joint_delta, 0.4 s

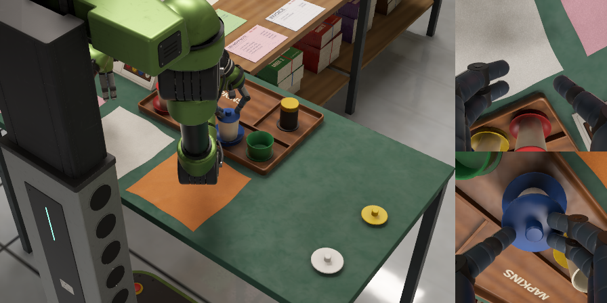R joints -36 11 106 -40 -103 -117, 482 -11 886, 0 0 -100, -76 65 0, 30, tips 0 -24 145, 12 24 146, -12 23 146. L joints 13 -23 143 -25 -88 -145, 322 326 903, 0 0 -100, 58 81 0, 44, tips 0 31 146, 12 -30 147, -12 -30 147. Torso joints 606. Base. Camera -771 -979 2168, 58 45 -67, 61 -79 -1

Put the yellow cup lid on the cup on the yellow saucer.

R501507513496483487504t500497500i500501500m500503500 L500500500500500500501t500500500i500500500m500500500 B500500500
